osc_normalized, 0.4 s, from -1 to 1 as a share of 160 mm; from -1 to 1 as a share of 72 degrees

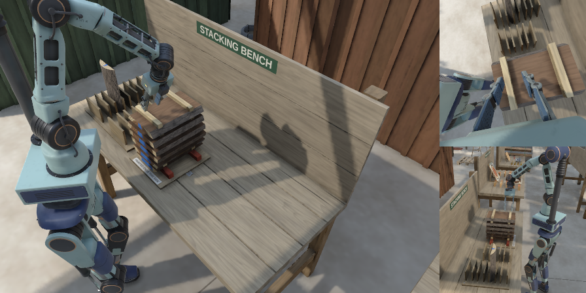R 305 248 339, -25 37 -89, 82 57 0, 49. Base. Camera 406 -865 1144, 11 72 -69, 99 -14 1

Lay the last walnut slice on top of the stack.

[0.014, 0.034, 0.018, -0.003, -0.002, 0.000, 0.29, 0.000, 0.000, 0.000]
